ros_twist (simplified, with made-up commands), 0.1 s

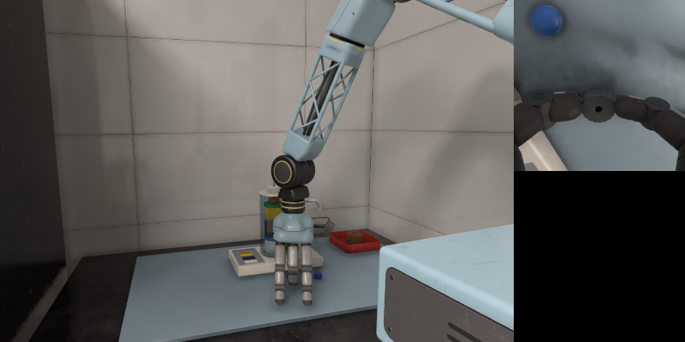R 696 42 29, 0 0 -100, -90 44 0, 27, tips 0 -27 157, 30 108 169, 0 23 160, -30 108 169. Camera -33 414 415, 93 -35 -13, -36 -93 -1

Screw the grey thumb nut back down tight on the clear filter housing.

twist: {linear: {x: 0.000, y: 0.000, z: 0.000}, angular: {x: 0.00, y: 0.00, z: 0.00}}
gripper: {position: 0.012}
thumb: {thumb_x: 0.000, thumb_y: 0.000, thumb_z: 0.000}
index: {index_x: 0.000, index_y: -0.026, index_z: 0.014}
middle: {middle_x: 0.000, middle_y: 0.000, middle_z: 0.000}
ring: {ring_x: 0.000, ring_y: -0.026, ring_z: 0.014}
